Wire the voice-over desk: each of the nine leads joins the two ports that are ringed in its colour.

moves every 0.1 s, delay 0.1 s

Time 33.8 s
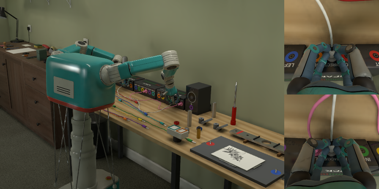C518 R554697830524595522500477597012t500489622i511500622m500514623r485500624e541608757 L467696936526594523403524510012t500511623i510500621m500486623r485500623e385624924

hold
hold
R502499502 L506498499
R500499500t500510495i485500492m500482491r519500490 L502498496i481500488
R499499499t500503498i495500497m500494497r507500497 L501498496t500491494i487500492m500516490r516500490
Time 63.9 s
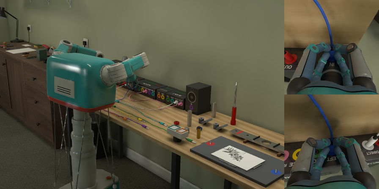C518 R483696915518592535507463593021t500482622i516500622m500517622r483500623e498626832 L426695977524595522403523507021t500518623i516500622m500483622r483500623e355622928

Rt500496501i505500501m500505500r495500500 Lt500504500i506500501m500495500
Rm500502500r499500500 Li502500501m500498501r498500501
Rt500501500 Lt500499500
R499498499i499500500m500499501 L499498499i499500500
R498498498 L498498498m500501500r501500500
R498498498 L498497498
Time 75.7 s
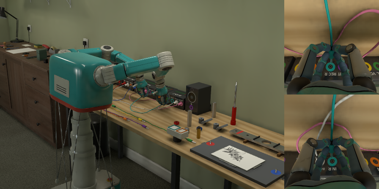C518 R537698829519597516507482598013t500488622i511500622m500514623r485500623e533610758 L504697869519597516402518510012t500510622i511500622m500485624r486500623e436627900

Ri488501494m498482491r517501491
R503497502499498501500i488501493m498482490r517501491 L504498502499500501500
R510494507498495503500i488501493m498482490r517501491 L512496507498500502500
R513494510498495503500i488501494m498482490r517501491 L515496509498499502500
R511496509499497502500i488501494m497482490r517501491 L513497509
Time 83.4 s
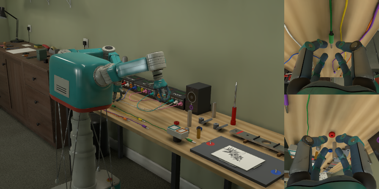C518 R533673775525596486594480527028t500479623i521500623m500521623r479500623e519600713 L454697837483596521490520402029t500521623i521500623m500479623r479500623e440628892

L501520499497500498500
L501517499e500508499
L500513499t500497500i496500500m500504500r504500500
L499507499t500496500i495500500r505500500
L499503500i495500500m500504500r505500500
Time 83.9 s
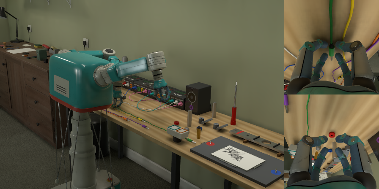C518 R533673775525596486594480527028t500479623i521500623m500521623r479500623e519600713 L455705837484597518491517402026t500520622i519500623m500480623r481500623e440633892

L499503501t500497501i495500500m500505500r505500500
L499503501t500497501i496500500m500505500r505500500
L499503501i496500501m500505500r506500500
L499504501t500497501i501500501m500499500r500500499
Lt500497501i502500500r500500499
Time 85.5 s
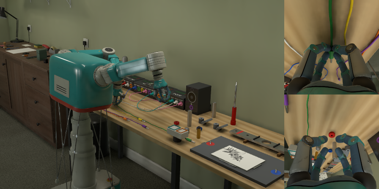C518 R533673775525596486594480527028t500479623i521500623m500521623r479500623e519600713 L456699841488597521475517405012t500510621i511500622m500485623r487500624e438628895

L511478536500530501500
L513487542500533501500
L515494544500534500500r519500490
L515498545501534500500
L515500545501534500500
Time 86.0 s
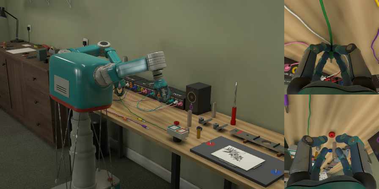C518 R533673775525596486594480527028t500479623i521500623m500521623r479500623e519600713 L464693864502597524426518436012t500511621i511500622m500485623r486500624e428621910

L514501546500534501500e472493527
L514500546500534501500
L515500546500534500500
L516502545500532500500
L517505542500528501500
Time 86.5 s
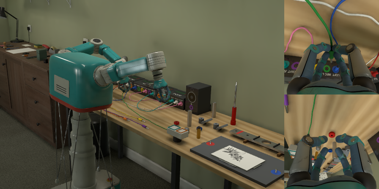C518 R533673775525596486594480527028t500479623i521500623m500521623r479500623e519600713 L472693890516597519402518491012t500511621i511500622m500485623r486500624e412619924

L516508531500519501500
L514509519500509500500
L508506508
L502501502501501500500
hold
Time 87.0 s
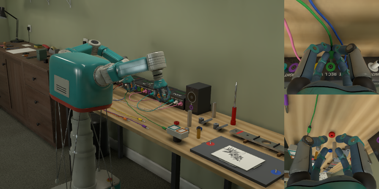C518 R533673775525596486594480527028t500479623i521500623m500521623r479500623e519600713 L478697900519597516402517509012t500511621i511500622m500485623r486500624e410622925

hold
hold
hold
L507496503499498501500
L515494507498496502500
L515496508498497501500
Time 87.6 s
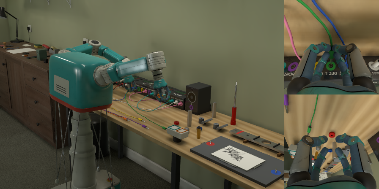C518 R533673775525596486594480527028t500479623i521500623m500521623r479500623e519600713 L481696901517597516401516506012t500511621i511500622m500485623r486500624e412622924

L511498508
L509498508e504498497
L509498508
L510499507502500498500
L510499509504500496500t500492496i485500492m500519490r520500489
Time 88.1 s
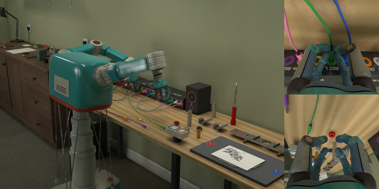C518 R533673775525596486594479527028t500479623i521500623m500521623r479500623e519599713 L487696906517597516402517505012t500510621i511500622m500485623r486500624e414622923

L510499508505500494500t500491495i482500490m500521488r522500487
L511498509506500493500t500489494i480500488m500523487r524500485
L511498509504500494500t500488493i479500487m500524485r525500484
hold
hold
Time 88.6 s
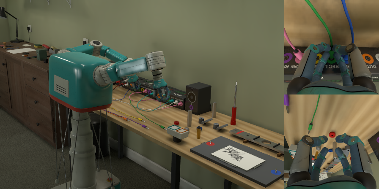C518 R533672774525596486594479527028t500479623i521500623m500521623r479500623e519599713 L488697907523595521403522507012t500510621i511500622m500485624r486500624e414623923

hold
hold
hold
hold
L508498509502499498500
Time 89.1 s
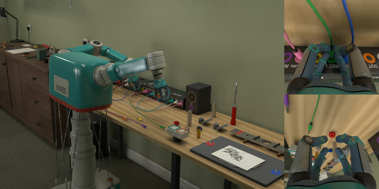C518 R533673774525596486594479527028t500479623i521500623m500521623r479500623e519599713 L489696907523595521403522507012t500510621i511500622m500485624r486500624e414623923

L510498511
L511498512
L510498511
hold
hold
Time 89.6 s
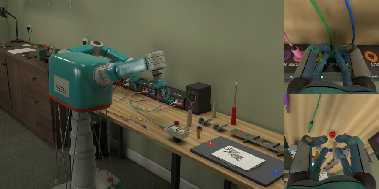C518 R533672774525596486594479527028t500479623i521500623m500521623r479500623e519599713 L491696908523595520403522507012t500510621i511500622m500485624r486500624e415623922

hold
hold
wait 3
L502498507
L497498503m500524485
L496498502t500494496i486500492m500518490r518500489
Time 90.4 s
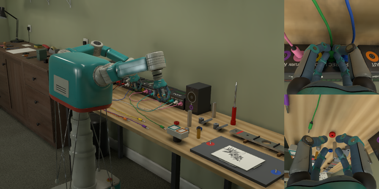C518 R533673774525596486594480527028t500479623i521500623m500521623r479500623e519599713 L491696908524595521403523508012t500510621i511500622m500485624r487500624e415623922

Lt500503500i499500498m500505496r504500496
Lt500510502i509500501m500496499r494500499
Lt500511502i510500501m500495499r492500499
Lt500510502i510500501m500495499r491500500
Lt500504501i506500501m500496500r495500501
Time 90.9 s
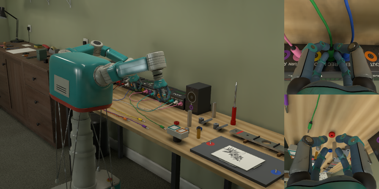C518 R533673775525596486594480527028t500479623i521500623m500521623r479500623e519599713 L490696908525594522403524507025t500519623i518500623m500480623r482500622e414623923

Li502500501
L499499500t500499500m500498500
Li499500500r501500500
L499498499m500499500
L498498498
L497495497
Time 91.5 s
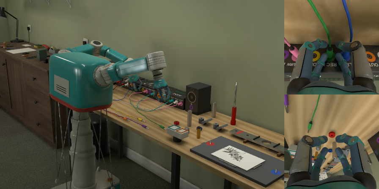C518 R533673775525596486594480527028t500479623i521500623m500521623r479500623e519599713 L490696908525594522403524507030t500521623i521500623m500478623r479500623e414623923

L495488495m500501500
L493480495
L494477497
L496479498m500501500
L498487499
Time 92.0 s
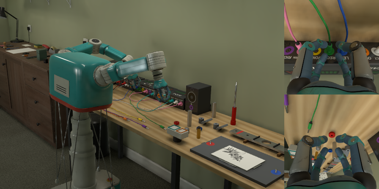C518 R533673775525596486594480527028t500479623i521500623m500521623r479500623e519599713 L487687906525594522403524507029t500521623i521500623m500479623r479500623e411618924

hold
hold
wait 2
R500497500 L500496499
R500491500e501500498 L500491499e498501501
R499483499e502496497 L500483499e496502502
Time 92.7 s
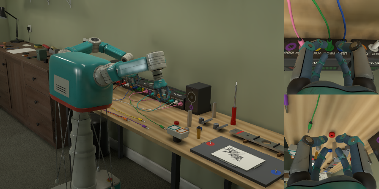C518 R534672775525596486594480527028t500479623i521500623m500521623r479500623e519599713 L487686906525594522403524507028t500521623i521500623m500479623r479500623e411617924

R499478498e502490497 L499477500e496498502
R499473499500500499500e501486497 L499472500e496494501
R499470500e500485497 L499469500e496492500
R500473500e500485498 L500473499e497491499
R500478499e501486499 L500478499e498490499
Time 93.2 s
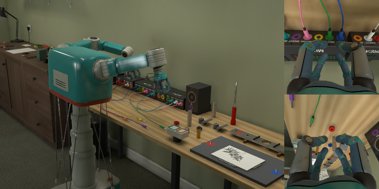C518 R533658775526596486594479527028t500479623i521500623m500521623r479500623e519592711 L487672906524594522403524506028t500521623i521500623m500479623r479500623e409614924

R499479499e501486500 L500480499e498490499
R499480500e501486500 L500480500e498490499
R499481500e501487500 L499481500e498491499
R500481499e502488500 L499480499e498492499
R500481499e502489500 L500481499e498494498
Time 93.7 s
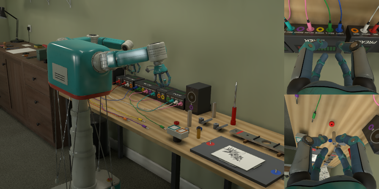C518 R533648775525596486594479527028t500479623i521500623m500521623r479500623e520585710 L487662906524594522403523506028t500521623i521500623m500479623r479500623e408608924

R499485499e503491500 L500485499e498497498
R499492500e503498500 L499492500e499504499
Re501503501 Le499507499
hold
R500497499500500500500
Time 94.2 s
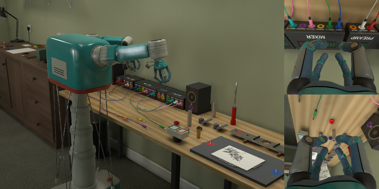C518 R533644775525596486594479526028t500479623i521500623m500521623r479500623e520583710 L487657906524594522403523507028t500521623i521500623m500479623r479500623e408609923

hold
hold
R499502498500501500500 L492501499500496499500
R498507495500503500500 L480504498500491499500
R497514492500504500500 L465509497500485500500
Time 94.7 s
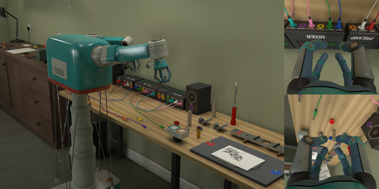C518 R534644774525596485595479525028t500479623i521500623m500521623r479500623e520584710 L485658906524594523403524503028t500521623i521500623m500479623r479500623e406610924

R497519489500506500500 L454512497500479500500
R497525486500508500500 L447515496499476500500
R497529484500509500500 L444516496499475500500
R497530483500509500500 L444517496500474500500
R497531483500509500500 L444517495500474500500e470512507
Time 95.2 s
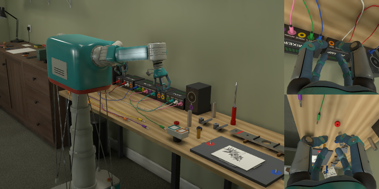C518 R532658767522596482597480512028t500479623i521500623m500521623r479500623e519587707 L458666904513595530410524463028t500521623i521500623m500479623r479500623e390618929

R497531483500509500500 L444516495499474500500e469505508
R496531483500509500500 L444516496499474500500e468500508
R496530483500509500500 L444517497499474500500e466504505
R497529484500508499500 L444517497499474500500e463507503
R497529485500507499500 L444517496499475500500e459510501
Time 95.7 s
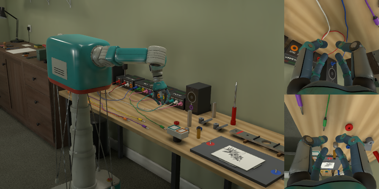C518 R531676758519596478598480496028t500479623i521500623m500521623r479500623e518593704 L427676902498595531438523425028t500521623i521500623m500479623r479500623e372621933

R497528486500507500500 L445517496499475500500e459508498
R498525488500507500500 L448518496499475500500
R498523489500505500500 L452519497499477501500
R498518492500503500500 L463520498500482501500
R499513495 L477519498500487500500
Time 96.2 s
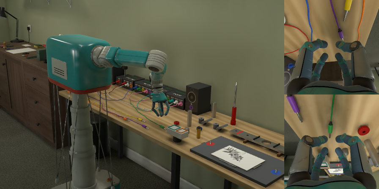C518 R530691751516596476597480484028t500479623i521500623m500521623r479500623e519599704 L397688900484595525479522405028t500521623i521500623m500479623r479500623e351624931

R500507497500501500500 L489512499500493500500
L496504500
hold
hold
hold
hold
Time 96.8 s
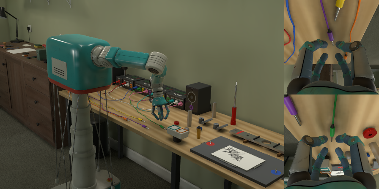C518 R530693750516596476596480483028t500479623i521500623m500521623r479500623e519600704 L394692900482595524485522404028t500521623i521500623m500479623r479500623e348625930

L501499500
R500498501
hold
R500499500
hold
L500499499
R500505500501501500500
R500512501502502501500
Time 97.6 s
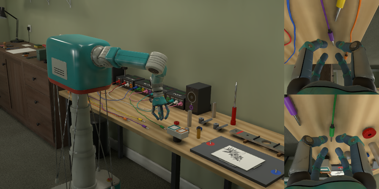C518 R530693751516596476596480483028t500479623i521500623m500521623r479500623e519601704 L395692900482595524485522404028t500521623i521500623m500479623r479500623e348625930

R499518501503503502500
R499521501503504502500
R500520501
R500515500t500501500i498500500m500499500r502500500
R499509500t500504500i495500500m500495500r506500500
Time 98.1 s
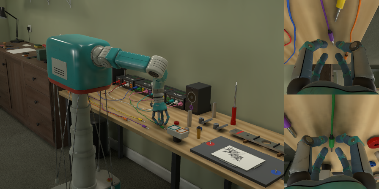C518 R530704752512597479596483478028t500479623i521500623m500521623r479500623e520607706 L395692900482595524485522404028t500521623i521500623m500479623r479500623e348625930

R499504500
R500503500t500504500i496500500m500495500r506500499
R501503499t500503501i496500501m500495500r506500500
R500503499t500503501i497500501m500499500r501500500
R500503498t500503501i501500501
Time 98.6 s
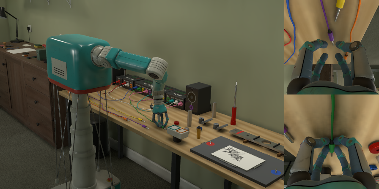C518 R530705752512597479596483478017t500486622i514500623m500516624r485500624e520608707 L394692900482595524485522404028t500521623i521500623m500479623r479500623e348625930

R500504498500500500500t500499500i499500500m500497499r504500498
Rt500504497i491500495m500487494r514500493
Rt500509494i483500490m500479489r522500488
Rt500513493i479500487m500476486r525500485
R500503498i480500488
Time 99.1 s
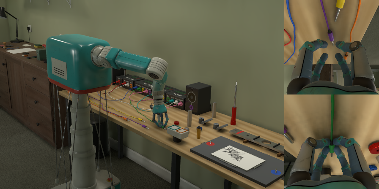C518 R529706752512597479596483478013t500488621i512500621m500515623r486500623e520608706 L395692900482595524485522404028t500521623i521500623m500479623r479500623e348625930

hold
hold
R500491501500495500500
R500480506500490500500
R499471518500483500500t500509495i484500491m500480488r521500488e504485505
R498470529500476500500t500506497i488501494m500483491r518501491
